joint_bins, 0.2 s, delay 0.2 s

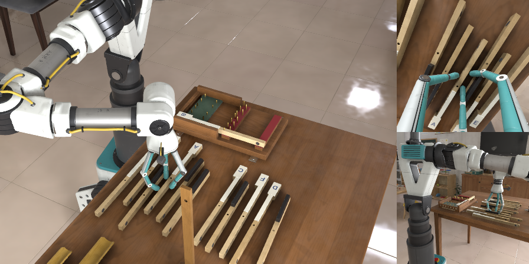R joints 123 104 -124 125 -101 86 33, 318 -416 759, 0 -1 -100, -99 16 0, 34, tips 0 -18 199, 23 13 200, -23 13 199. Torso joints 243. Base. Camera 728 -1265 1764, -26 71 -66, 94 33 -2

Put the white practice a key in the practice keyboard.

127 128 129 128 128 128 128 50 128 128 128 128 128 128 128 128 128 128 128 128 128
